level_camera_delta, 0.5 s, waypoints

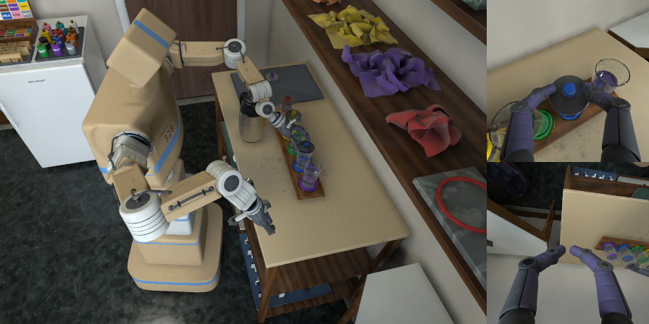R 100 932 524, 42 90 13, -30 0 95, 5, tips 0 -11 146, 0 10 147. L 279 1036 957, 76 61 -22, -28 0 -96, 40, tips 0 29 146, 0 -28 147. Base. Camera 1205, 1 77 64, 100 -2 0

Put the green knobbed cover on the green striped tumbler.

R500500500500500500499i500500500 L536465581501477505501t500501500i500499500 B500500500
